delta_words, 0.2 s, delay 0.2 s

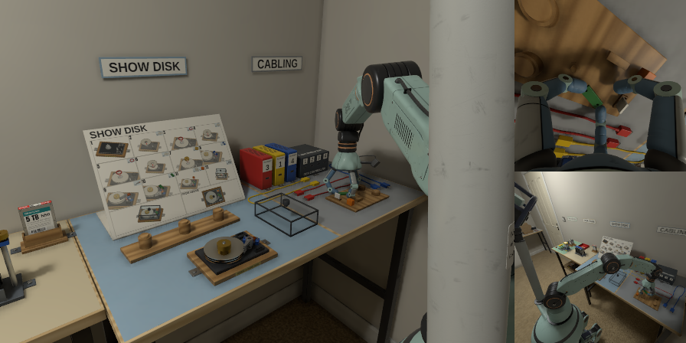R 299 452 996, 2 99 -14, -79 -7 -61, 43, tips 0 -30 133, 25 15 133, -26 16 133. Base. Camera 464, 0 35 94, 100 0 0

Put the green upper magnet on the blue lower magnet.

R right 0 close 17t500502499i497498498m505496497 B500500500
